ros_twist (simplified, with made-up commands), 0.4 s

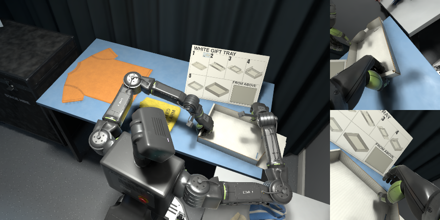R 584 -309 890, 24 7 -97, 94 24 25, 38, tips 15 20 124, 21 73 125, 4 73 125, -13 74 122, -28 75 109. L 400 -112 822, -2 13 -99, -25 96 13, 5, tips 13 -36 123, 19 -53 124, 4 -58 124, -13 -61 120, -27 -61 109. Base. Camera -324 -269 1892, 56 29 -78, 48 -88 1

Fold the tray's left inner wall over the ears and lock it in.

right_twist: {linear: {x: -0.026, y: 0.105, z: 0.026}, angular: {x: -0.08, y: 0.23, z: 0.63}}
right_gripper: {position: 0.038}
right_thumb: {thumb_x: 0.000, thumb_y: 0.000, thumb_z: 0.000}
right_index: {index_x: 0.000, index_y: 0.000, index_z: 0.000}
right_middle: {middle_x: 0.000, middle_y: 0.000, middle_z: 0.000}
right_ring: {ring_x: 0.000, ring_y: 0.000, ring_z: 0.000}
right_little: {little_x: 0.000, little_y: 0.000, little_z: 0.000}
left_twist: {linear: {x: 0.000, y: 0.000, z: 0.000}, angular: {x: 0.00, y: 0.00, z: 0.00}}
left_gripper: {position: 0.000}
left_thumb: {thumb_x: 0.000, thumb_y: 0.000, thumb_z: 0.000}
left_index: {index_x: 0.000, index_y: 0.000, index_z: 0.000}
left_middle: {middle_x: 0.000, middle_y: 0.000, middle_z: 0.000}
left_ring: {ring_x: 0.000, ring_y: 0.000, ring_z: 0.000}
left_little: {little_x: 0.000, little_y: 0.000, little_z: 0.000}
cmd_vel: {linear: {x: 0.000, y: 0.000}, angular: {z: 0.000}}
